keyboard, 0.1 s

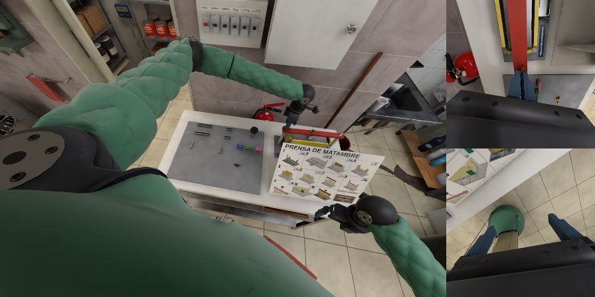R 431 693 92, 0 100 0, 88 0 -48, 110. L 345 669 566, 0 100 0, -42 0 -91, 4. Base. Head 29 57. Camera 855, 0 85 53, 100 1 0

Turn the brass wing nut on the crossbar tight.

L> e12 x4
